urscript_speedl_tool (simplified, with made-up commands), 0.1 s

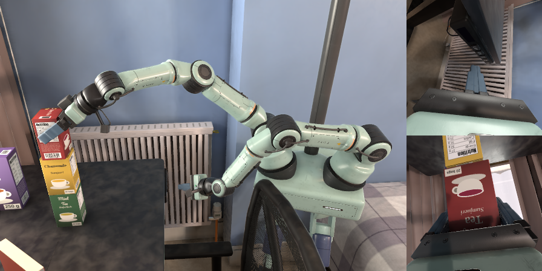R -438 401 821, -82 57 -8, 11 1 -99, 89. L -81 770 1055, -70 42 58, -6 -84 54, 0. Camera 1530, 0 45 89, 100 -1 0

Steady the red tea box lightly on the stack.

right: speedl(in_tool([0.000, 0.000, 0.000, 0.00, 0.00, 0.00]), a=5)
right: rq_move(14)
left: speedl(in_tool([0.000, 0.000, 0.000, 0.00, 0.00, 0.00]), a=5)
left: rq_move(255)
